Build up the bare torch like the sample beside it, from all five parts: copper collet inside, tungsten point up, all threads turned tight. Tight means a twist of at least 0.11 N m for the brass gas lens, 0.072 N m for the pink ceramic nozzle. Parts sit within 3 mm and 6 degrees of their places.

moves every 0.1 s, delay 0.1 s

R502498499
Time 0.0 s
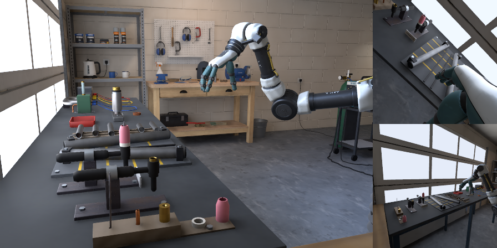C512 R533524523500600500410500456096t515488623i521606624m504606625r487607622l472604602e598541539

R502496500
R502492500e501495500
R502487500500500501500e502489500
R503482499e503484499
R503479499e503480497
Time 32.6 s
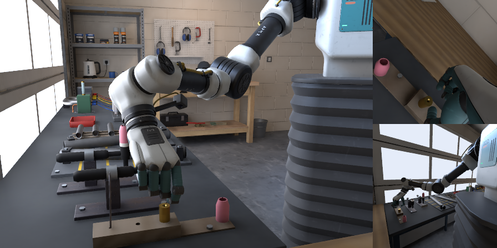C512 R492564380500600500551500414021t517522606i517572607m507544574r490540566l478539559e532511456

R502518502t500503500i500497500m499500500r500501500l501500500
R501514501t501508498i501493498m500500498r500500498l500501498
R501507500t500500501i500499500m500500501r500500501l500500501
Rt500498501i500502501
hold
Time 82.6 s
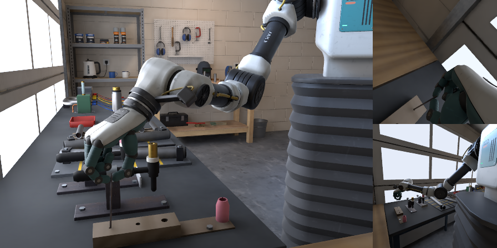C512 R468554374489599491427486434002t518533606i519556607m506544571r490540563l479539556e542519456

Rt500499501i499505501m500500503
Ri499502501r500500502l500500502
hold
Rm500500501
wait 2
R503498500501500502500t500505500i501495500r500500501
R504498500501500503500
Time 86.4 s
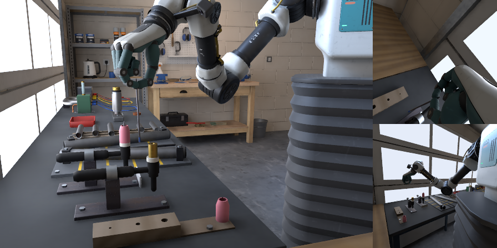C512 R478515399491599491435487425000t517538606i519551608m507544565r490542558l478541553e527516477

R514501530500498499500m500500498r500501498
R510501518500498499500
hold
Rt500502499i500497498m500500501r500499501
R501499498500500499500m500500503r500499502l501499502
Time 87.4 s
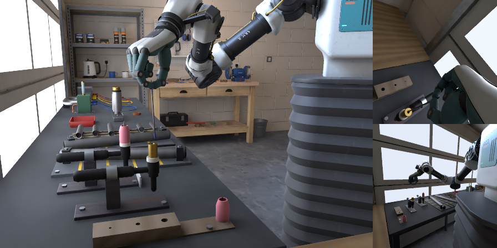C512 R483516410493599491437489423000t518537607i519551608m507544567r490542559l479540554e517507503

hold
hold
hold
R501498497501500503500
R501498496502500506500t500503498
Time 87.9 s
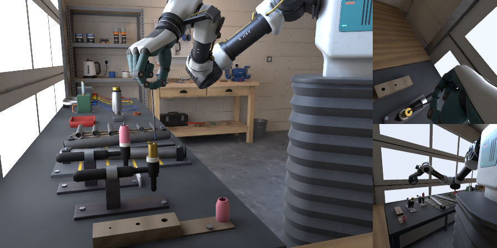C512 R483516409492599491437488423000t518537607i519551608m507544567r490542559l479540554e518509502

hold
R501498498
Rm500501500
Rm500501499
R501498500500500501500r500500499
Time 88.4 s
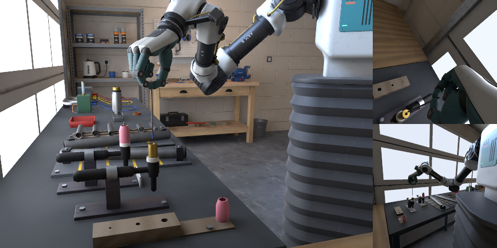C512 R483516409488599493438487423000t517537606i519551608m507544567r490542559l479540554e521512498

Rl500501499
hold
R502499500
R502500500501500499500
R502501500
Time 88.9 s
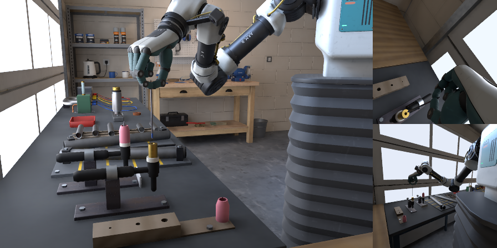C512 R483516409488599493438487423000t517537606i519551608m507544566r490542559l479541553e521512498

hold
R501501500
R501503500
R501504500
R502504499
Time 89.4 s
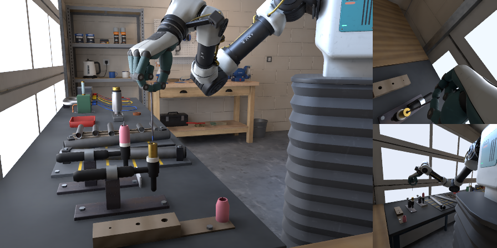C512 R483518409488599494438488423000t517537606i519551608m507544566r490542559l479541553e521513498

R502504499
R502505499
R501505500
R501504500
R501502500
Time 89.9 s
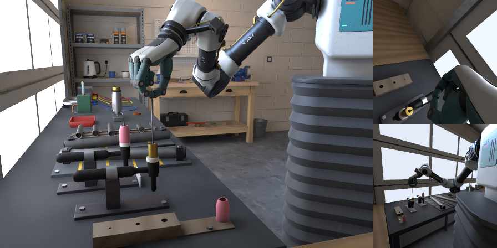C512 R483521409488599494438488423000t517537606i519551608m507544566r490542559l479541553e523514499

hold
hold
hold
R502509499
R502520499
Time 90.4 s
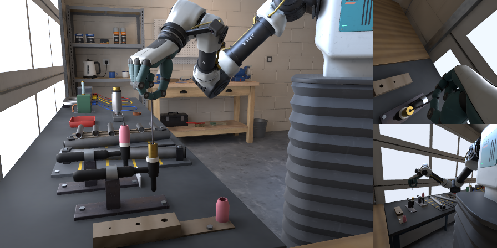C512 R483522409488599494438487423000t517537606i519551608m507544566r490542559l479541553e523515499

R501529499
R501530500
R501532500
R501529500
R501524500
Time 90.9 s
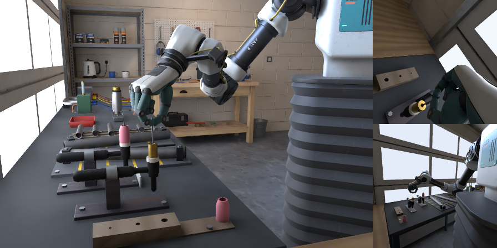C512 R483537409488599494438488423000t517537606i519551608m507544566r490542559l479541553e530521501

R501517500
R502509499
hold
hold
R501498500
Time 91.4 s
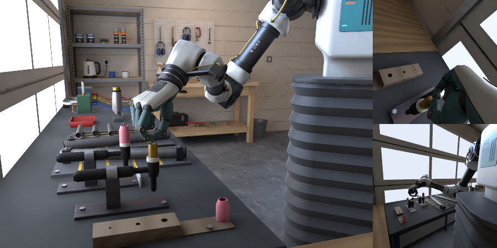C512 R483544409488599494438488423000t517537606i519551608m507544566r490542559l479541553e534524501

hold
Rt500502499i500498499
Rt499500500i500499500
Rt500498500i500502500
Rt500495500i499505500
Rt500490500i498514500m500500502r500500502l500500502
Rt499483500i497521499m500499505r500500503l500499504
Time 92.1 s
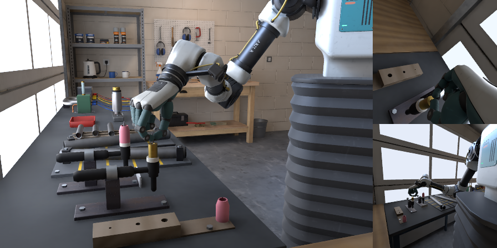C512 R483544409488599494438488423001t517534606i519555608m507544566r490542559l479541553e534524501

Rt500489501i498516500r500500504
Rt500494501m499499505l500499504
Rt500499500i500502500r500500502l501499503
Rm500500503r500500502
R501493500
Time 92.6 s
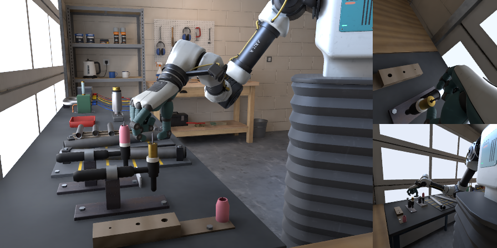C512 R483544409488599494438488423023t517521607i516573608m506543573r490542563l478539558e534524501

R501484500r500499501
R505477497500498500500r500499501
R513474493501494499500
R521480489502489499500r500499501
R528489486502485499500
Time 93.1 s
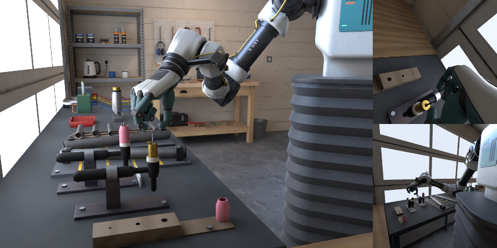C512 R486535407489599494442488419023t516521607i517574608m507543574r490541565l479539559e531522498

R531499485503483499500
R531501484503481499500
R531503484503481499500
R531503484502481499500
R531503484502481499500
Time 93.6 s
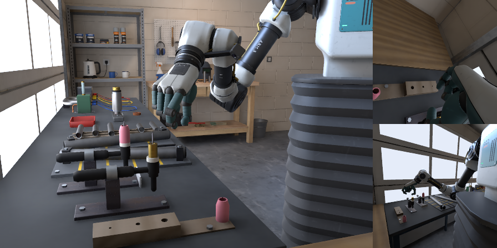C512 R500535401492600496467493406023t516521607i517574608m507543574r490540566l479539559e537526491

R531502485502481499500
R531505485502481498500
R529509485502482498500
R525516487502482498500
R519523491502481498500
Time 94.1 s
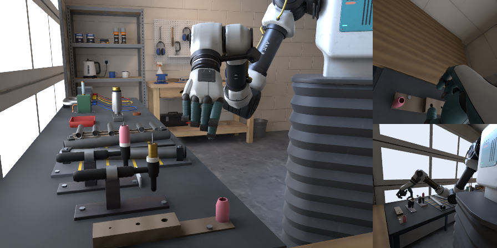C512 R517539392496600497503498400023t516521607i517574608m507543574r490540566l479539559e548530478

R511529495502481498500
R505532498501482498500
R502532500501483498500
R501533500501485499500
R501530500500490499500
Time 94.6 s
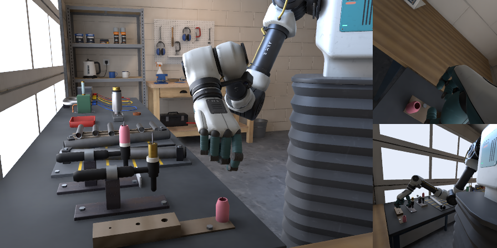C512 R520554390499600500532500405023t516521607i517574608m507543574r490540566l479539559e547530478

R502526500
R501518500500499500500
hold
R501500500
hold
